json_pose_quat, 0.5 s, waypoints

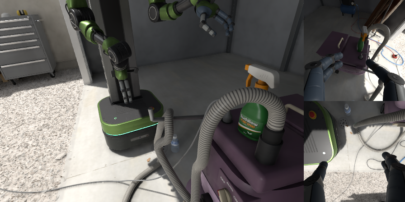R 409 -76 552, 0 0 -100, 100 0 0, 126, tips 0 -75 146, 12 74 147, -12 74 147. L 644 282 825, 76 3 -64, 4 -100 0, 55, tips 0 36 145, 12 -36 146, -12 -36 146. Camera 1194 -189 929, -83 27 -48, 35 93 -9
{"right": {"position": [0.409, -0.076, 0.552], "rotation": [0.000, 0.707, 0.707, -0.001], "gripper": 0.126, "thumb": [0.000, -0.075, 0.146], "index": [0.012, 0.074, 0.147], "middle": [-0.012, 0.074, 0.147]}, "left": {"position": [0.644, 0.282, 0.825], "rotation": [0.010, -0.906, -0.018, -0.422], "gripper": 0.055, "thumb": [0.000, 0.036, 0.145], "index": [0.012, -0.036, 0.146], "middle": [-0.012, -0.036, 0.146]}}

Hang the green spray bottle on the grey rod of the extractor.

{"right": {"position": [0.409, -0.076, 0.516]}, "left": {"rotation": [0.009, -0.906, -0.018, -0.422], "thumb": [0.000, 0.037, 0.145]}}
